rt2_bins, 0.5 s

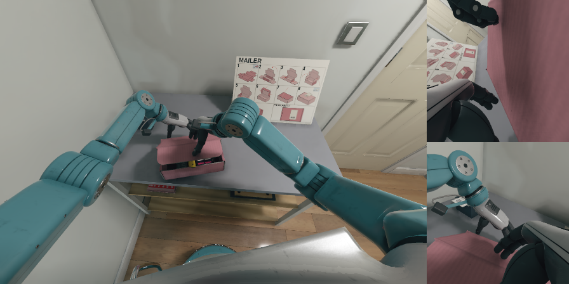R 455 -13 177, -9 50 -86, 99 -2 -12, 63, tips 14 7 124, 21 86 126, 4 86 125. L 604 34 68, 14 0 -99, -3 100 0, 96, tips 15 10 124, 21 -104 125, 4 -104 125. Base. Camera 134 -15 581, 61 -12 -78, -19 -98 0

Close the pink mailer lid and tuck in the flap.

0 128 128 118 128 86 128 86 129 128 128 128 128 128 128 128 128 122 128 125 128 128 128 0 128 128 128 128 128 128 128 128 128 128 128 128
